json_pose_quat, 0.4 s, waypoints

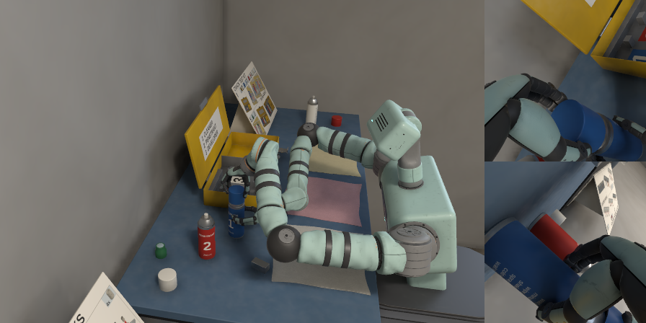R 586 -19 88, 99 -9 -9, 9 100 -2, 45, tips 14 8 105, 18 66 105, 4 66 105. L 589 -20 172, 0 0 -100, -94 34 0, 44, tips 12 -10 104, 19 -68 106, 3 -67 105. Base. Camera 370 1142 946, 15 -86 -49, -98 -18 2
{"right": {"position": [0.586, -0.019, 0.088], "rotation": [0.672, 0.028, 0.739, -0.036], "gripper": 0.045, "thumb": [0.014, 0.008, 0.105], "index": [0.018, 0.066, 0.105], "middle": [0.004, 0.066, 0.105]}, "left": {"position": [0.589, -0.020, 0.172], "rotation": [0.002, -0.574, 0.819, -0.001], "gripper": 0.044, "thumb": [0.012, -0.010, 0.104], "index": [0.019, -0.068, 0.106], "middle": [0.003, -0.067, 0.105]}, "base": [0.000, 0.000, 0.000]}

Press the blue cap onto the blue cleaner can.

{"right": {"position": [0.587, -0.018, 0.088], "rotation": [0.674, 0.032, 0.737, -0.032], "gripper": 0.031, "thumb": [0.016, 0.043, 0.096], "index": [0.017, 0.044, 0.100], "middle": [0.004, 0.055, 0.102]}, "left": {"position": [0.590, -0.022, 0.168], "gripper": 0.029, "thumb": [0.013, -0.027, 0.102], "index": [0.018, -0.056, 0.103], "middle": [0.003, -0.060, 0.104]}, "base": [0.000, 0.001, 0.000]}
